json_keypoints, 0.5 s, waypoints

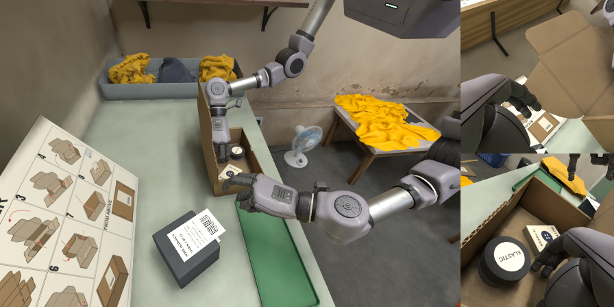R 471 9 17, -1 1 -100, 11 99 0, 54, tips 17 12 124, 24 80 125, 5 81 125, -11 40 66, -27 37 60. L 495 276 128, 52 -38 -77, -62 45 -64, 77, tips 15 0 124, 25 -93 125, 5 -93 125, -11 -40 66, -27 -38 60. Base. Camera 628 547 566, -23 -68 -70, -96 26 7
{"right": {"points": [471.9, 8.8, 137.0, 467.0, -27.1, 16.9, 475.3, 46.1, 17.2], "thumb": [16.9, 12.0, 124.1], "index": [23.5, 80.4, 125.5], "middle": [5.0, 81.0, 124.9], "ring": [-11.3, 40.2, 66.3], "little": [-27.0, 37.4, 59.7]}, "left": {"points": [433.3, 321.1, 219.9, 464.8, 297.8, 96.5, 525.5, 253.9, 158.7], "thumb": [15.0, -0.5, 124.2], "index": [24.7, -92.9, 125.2], "middle": [5.0, -92.8, 124.8], "ring": [-11.3, -39.6, 65.7], "little": [-27.1, -37.9, 59.6]}, "base": [0.0, 0.0, 0.000]}

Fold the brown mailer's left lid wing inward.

{"right": {"points": [467.7, 8.6, 121.0, 463.4, -30.4, 1.2, 471.5, 47.0, 0.9], "thumb": [7.8, 14.7, 124.3], "index": [24.5, 86.4, 125.5], "middle": [5.0, 88.6, 126.7], "ring": [-11.2, 40.0, 67.0], "little": [-26.9, 37.2, 59.9]}, "left": {"points": [478.8, 308.0, 224.7, 510.5, 284.4, 101.4, 571.0, 240.5, 163.8], "thumb": [14.9, -0.6, 124.2], "index": [25.0, -93.3, 125.2], "middle": [5.0, -93.0, 124.8], "ring": [-11.5, -39.6, 65.2], "little": [-27.2, -37.9, 59.0]}}
